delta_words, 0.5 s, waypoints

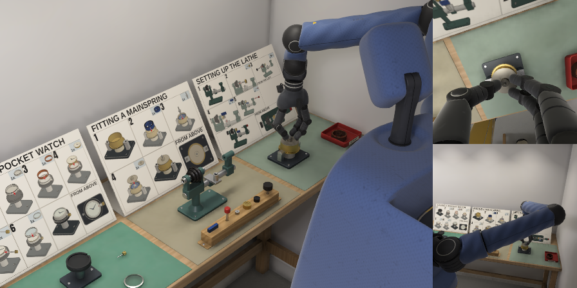R 257 1172 1969, 0 100 0, 90 0 44, 13, tips 0 -18 174, 15 18 177, -15 18 176. Base. Camera 1269, 0 52 85, 100 0 0

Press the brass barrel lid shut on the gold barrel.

R down 6 near 1 open 9t500495502i500504502m500504502 B500500500
